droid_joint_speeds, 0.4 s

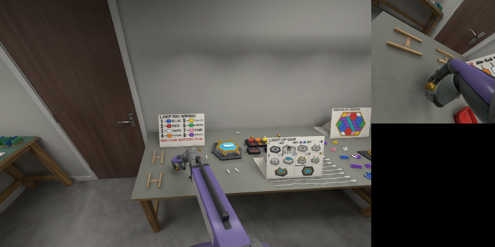R joints 0 77 40 34 -57 -65, 615 96 892, 0 0 -100, 62 78 0, 18, tips 15 30 122, 24 63 123, 6 63 123, -8 30 73, -17 31 64. Torso joints 706. Base. Camera 42 153 1703, 80 -17 -57, -21 -98 0

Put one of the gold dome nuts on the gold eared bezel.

[0.39, 0.12, 0.004, 0.01, -0.17, -0.06, 0.96, 0.000, 0.000, 0.000, 0.000, 0.000, 0.000, 0.000, 0.000, 0.000, 0.001, -0.003, -0.009, 0.000, 0.000, -0.009, 0.000, 0.000, 0.000, 0.000]
